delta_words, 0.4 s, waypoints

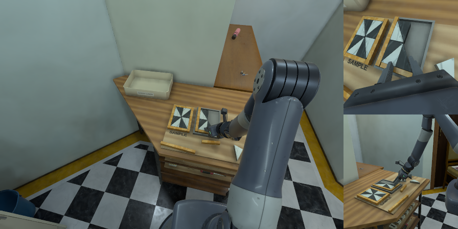R 213 697 505, -21 77 61, 94 0 33, 44. Base. Camera 750, 0 76 65, 100 0 0

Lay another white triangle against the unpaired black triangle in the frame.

R right 1 up 2 tipnear 1 B500500500
